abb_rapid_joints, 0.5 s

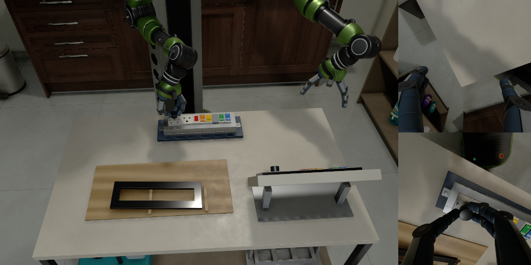R joints 3 -16 112 -37 -94 -95, 361 -292 899, 0 5 -100, 2 100 5, 15, tips 0 -16 144, 12 14 146, -12 18 147. L joints -1 48 33 22 -114 35, 657 171 958, 0 0 -100, -86 -51 0, 126, tips 0 75 145, 12 -74 147, -12 -74 147. Torso joints 757. Base. Camera 1206 -717 1762, -59 37 -72, 55 83 -2
T_ROB_R: MoveAbsJ [2.7,-15.7,111.9,-37.0,-93.9,-94.9], vmax, fine, tool0;
T_ROB_R: g_MoveTo 15.0;
T_ROB_R: Set_thumb [0.0,-16.2,144.4];
T_ROB_R: Set_index [11.5,13.9,145.8];
T_ROB_R: Set_middle [-11.5,17.9,146.7];
T_ROB_L: MoveAbsJ [-1.2,47.9,32.8,21.8,-114.4,34.8], vmax, fine, tool0;
T_ROB_L: g_MoveTo 126.1;
T_ROB_L: Set_thumb [0.0,75.2,145.4];
T_ROB_L: Set_index [11.5,-74.1,146.5];
T_ROB_L: Set_middle [-11.5,-74.1,146.5];
Set_torso [756.6];
Set_base [0.0,0.0,0.0];

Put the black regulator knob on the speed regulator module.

T_ROB_R: MoveAbsJ [2.9,-15.6,110.8,-36.7,-93.2,-94.3], vmax, fine, tool0;
T_ROB_R: g_MoveTo 0.1;
T_ROB_R: Set_thumb [0.0,4.3,135.0];
T_ROB_R: Set_index [11.5,-3.1,138.8];
T_ROB_R: Set_middle [-11.5,-3.1,137.8];
T_ROB_L: MoveAbsJ [-1.2,47.9,32.7,21.8,-114.4,34.8], vmax, fine, tool0;
Set_base [-0.1,0.0,0.0];
